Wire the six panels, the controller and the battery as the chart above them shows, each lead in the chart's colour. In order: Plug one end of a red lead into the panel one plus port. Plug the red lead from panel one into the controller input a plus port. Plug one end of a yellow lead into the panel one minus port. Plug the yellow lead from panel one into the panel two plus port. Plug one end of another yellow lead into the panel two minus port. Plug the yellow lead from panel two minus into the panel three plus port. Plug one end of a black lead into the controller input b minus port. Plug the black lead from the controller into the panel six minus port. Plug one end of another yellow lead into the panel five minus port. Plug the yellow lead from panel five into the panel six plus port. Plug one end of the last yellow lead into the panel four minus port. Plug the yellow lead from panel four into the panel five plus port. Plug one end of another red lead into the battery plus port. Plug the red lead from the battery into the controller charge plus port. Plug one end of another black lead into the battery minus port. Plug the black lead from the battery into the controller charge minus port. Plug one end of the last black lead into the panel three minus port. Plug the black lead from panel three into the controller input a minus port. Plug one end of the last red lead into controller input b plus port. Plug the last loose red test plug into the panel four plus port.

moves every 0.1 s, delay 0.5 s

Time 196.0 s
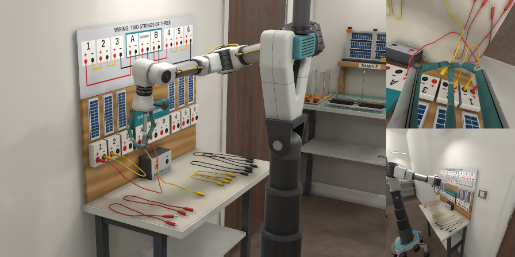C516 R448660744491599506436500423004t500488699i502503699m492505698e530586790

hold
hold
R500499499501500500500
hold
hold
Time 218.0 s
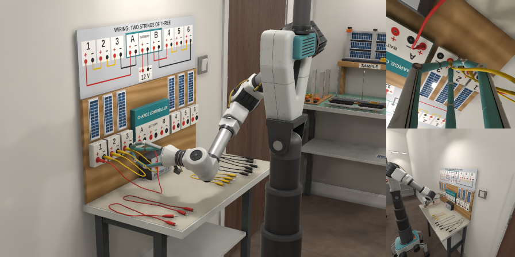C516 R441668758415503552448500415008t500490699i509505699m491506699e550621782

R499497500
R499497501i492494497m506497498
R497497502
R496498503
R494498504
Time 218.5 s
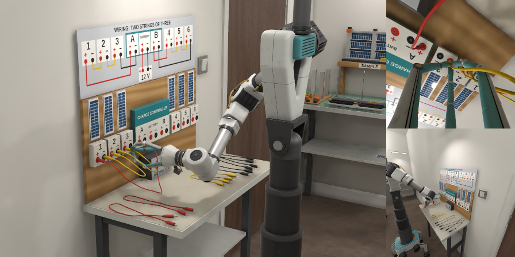C516 R441668758415503552448500415003t500491699i508505699m494504698e550621782

R493498506
R491498507
R490498509
R489498510
R488498511
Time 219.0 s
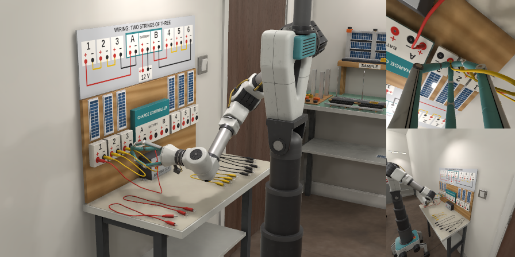C516 R441668759414503552448500414003t500492698i508505699m495504698e550621782

R488499510i492495497m506495498
hold
R488499511
hold
hold
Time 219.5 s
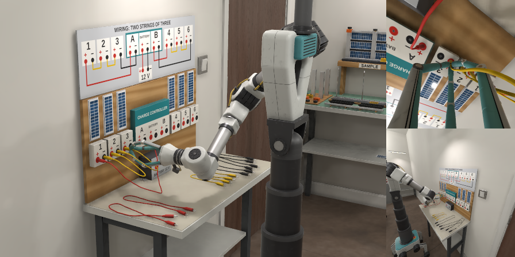C516 R440668760414503551449500414003t500492698i508505698m495504698e550621783

R494499504
R499500499
R501500497e499500500
R503500496t500504499i494496498m505497498
R504500496t500502499i498499499m502499499
R505500496t500500499i501501500m500501500
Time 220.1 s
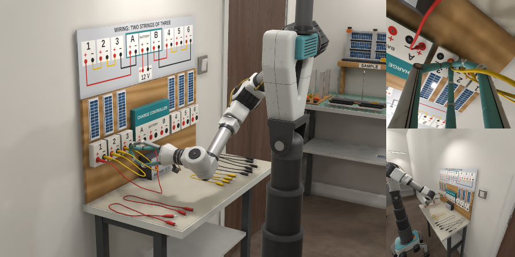C516 R440668760414503551449500414003t500492698i508505698m495504697e550621783

R507499495t500499500m499501500
R509496494500500499500t500498500i502501500m499501500
R511490494496500493500t500497500i503501500m498501499
R514484495491500485500t500496500i503502500m496502500
R522478497485500476500t500496501i503501501m495502501e517474534
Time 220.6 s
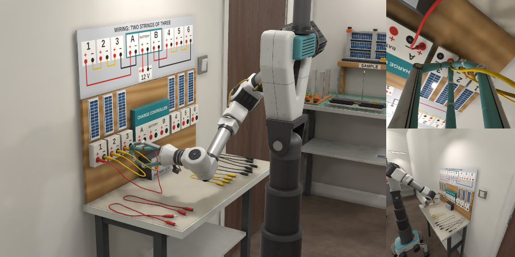C516 R440668759415503552448500415004t500491698i508505699m494504698e550621782

R533475501481500469500t500496501i502501500m495502501e522466541
R542476506479500465500i502500500m497501501e527460544
R548480510478501464500m498501501e528460540
R547486511477510468500e516469526
R544491511478521472500
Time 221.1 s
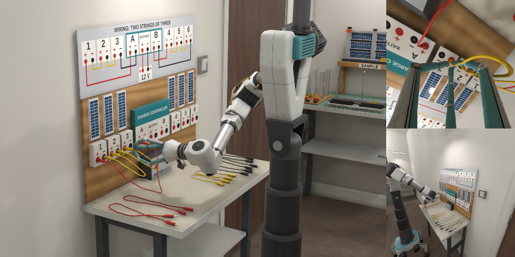C516 R445666758416516551448500415013t500487698i512508699m491506698e552619786

R541496512479529475500
R540499514479533478500
R540501517479534481500
R541502520478535484500
R541503522477536487500e529496512
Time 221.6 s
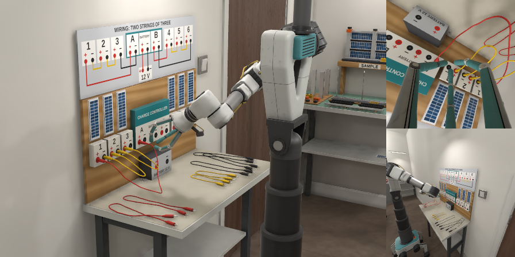C516 R464661762439567542443499418019t500484699i515508699m486508700e562604802

R542505523476536490500e540494515
R543506524475536493500e551491517
R544507525476537496500t500502500i498499500m503498500e560489517
R545508525481538499500t500501500i497499499m503498499
R547510524487540500500t500507498i490494497m510494496
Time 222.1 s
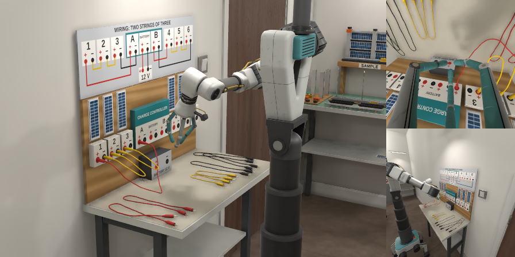C516 R484663769482592534411499455019t500484699i515508699m486508700e564603804

R548511523493541501500t500502500i498499500m501500500
R548512522497543501500t500504499i495497498m506496498
R547513522499543500500t500498502i503502502m496502502
R547514522500544500500
R546514521500544500500t500498501
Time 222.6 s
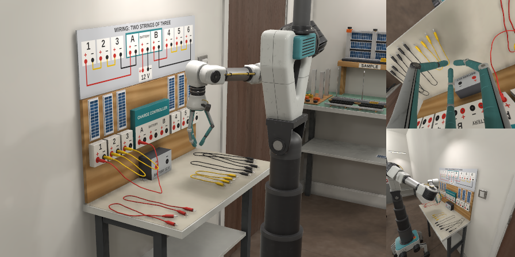C516 R504667778500600505400500509015t500486699i512507699m489506699e585600810

R545514521500544500500
R543514520500544500500
R541515520500544500500
R539516519500545499500
R537516518500545499500
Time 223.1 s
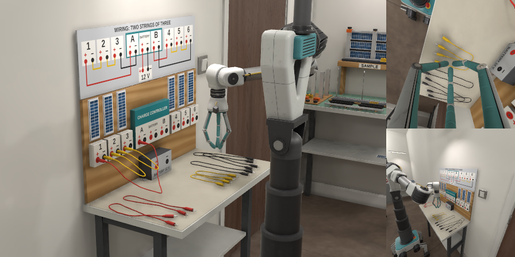C516 R524673788500600500426500567011t500487700i510506699m490505699e610594812

R534517517500545500500
R531517515501545500500
R525516512501541500500
R519514509500536500500
R512512505500526500500
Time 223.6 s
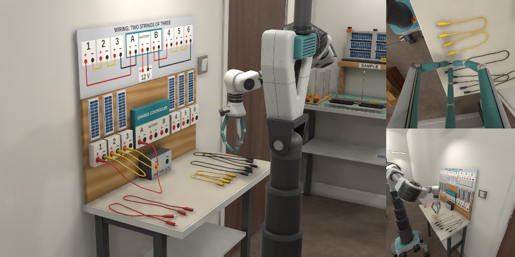C516 R542680797501600500482500598012t500487699i511506699m490506699e627582811

R509511503500517500500
R505507501
hold
R501500499500501500500
hold
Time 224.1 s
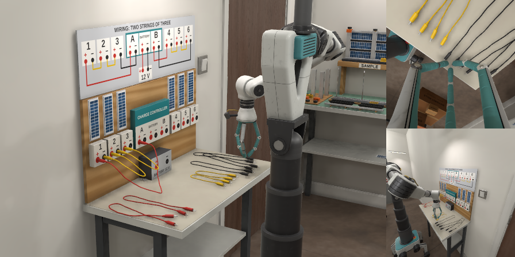C516 R554688803500600499542500591012t500487699i510506699m490506699e635574809

R500499498
hold
hold
R492512497501500500500
R485524496501501500500
R482535494e484536499
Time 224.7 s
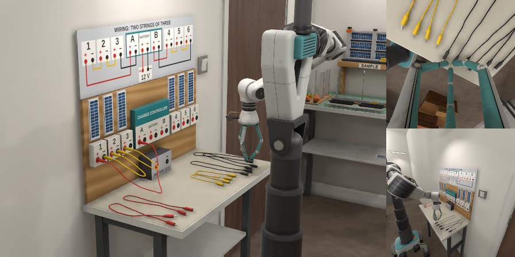C516 R555690804500600499552500586012t500487699i510506699m490506699e635574809

R485535496
R491528497
R496518498
R499512498
R500509498
R500506498
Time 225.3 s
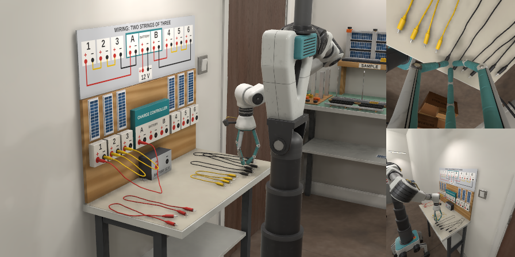C516 R552697804501600500552500585012t500487699i511506699m490506699e632582809

Ri498499500m502499500
R501501498i496498500m499500500
R501500499
Ri496497500
R501500498i496497500
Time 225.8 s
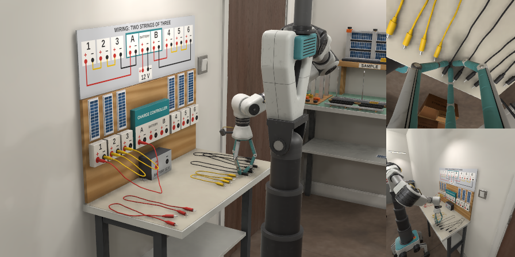C516 R549706803500600500553500585012t500487699i511506699m490506699e629589808

Ri496497500
hold
Ri496497500
Rt500504499i496497498m504497499
Rt500508497i491495496m509494497
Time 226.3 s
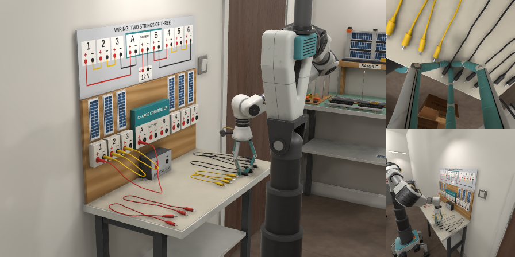C516 R549707803500600500552500585011t500487699i508505699m489507699e629589808

Rt500509497i491494495m510494496
R501499498i491494496
R500497498
R500495499
R500491499t500505499i496496498m503496499
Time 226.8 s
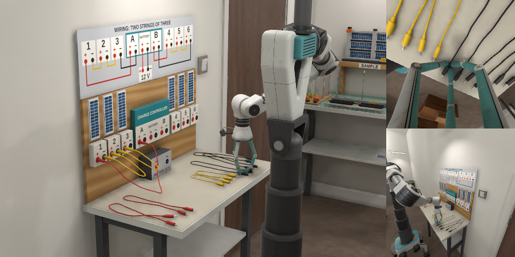C516 R549706803500600500553500585009t500487700i506503700m489507699e629589808

R500487499
R500483499
R499478498
R498473496500498500500
R495468495500492500500
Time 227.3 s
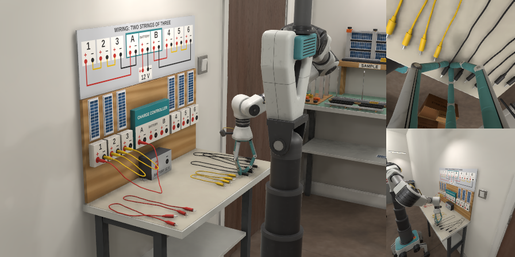C516 R549706803500600500553500585004t500488699i503503698m493506698e629589808

R491463495500483500500
R485459496500474500500
R481457497500466499500
R478458498500461498500
R475461499500458498500
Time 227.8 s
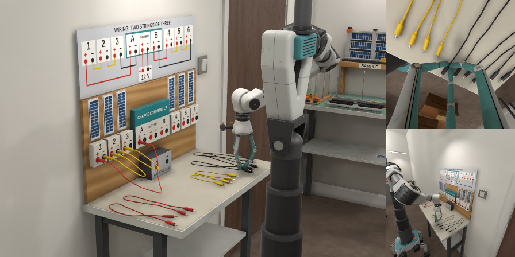C516 R549699803500600500552500585004t500488699i503503698m492505698e630585809

R474466500500457498500
R473469501500457498500
R472472502500457498500
R472475503501457498500e476505506
R471477503501457498500
